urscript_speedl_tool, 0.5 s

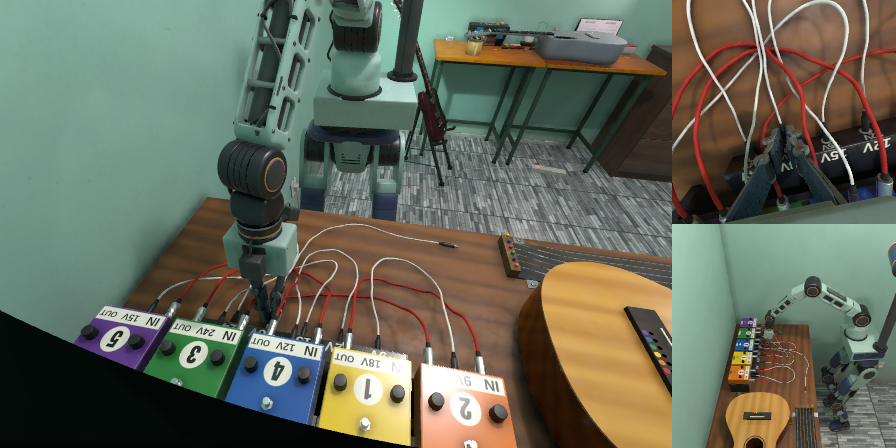R -112 506 305, -3 99 -14, 98 0 -18, 9. Base. Camera 545, 1 69 73, 100 -1 0

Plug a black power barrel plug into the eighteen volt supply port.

speedl(in_tool([0.002, 0.000, 0.007, 0.00, 0.00, 0.00]), a=5)
rq_move(255)
set_base([0.000, 0.000, 0.000])
